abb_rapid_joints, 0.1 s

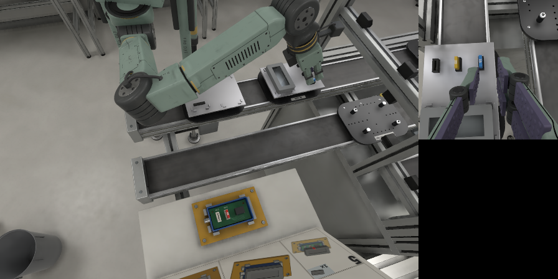R joints -14 103 -64 99 -79 78 12, 375 550 106, -17 55 -82, 95 30 0, 22. Torso joints 618. Base. Camera 834 279 568, -43 -1 -90, -9 100 4
MoveAbsJ [-14.2,103.1,-63.8,99.4,-78.9,78.5,12.3], vmax, fine, tool0;
g_MoveTo 22.0;
Set_torso [618.0];
Set_base [0.0,0.0,0.0];

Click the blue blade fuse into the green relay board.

MoveAbsJ [-15.8,102.4,-63.8,98.5,-78.3,78.3,9.9], vmax, fine, tool0;
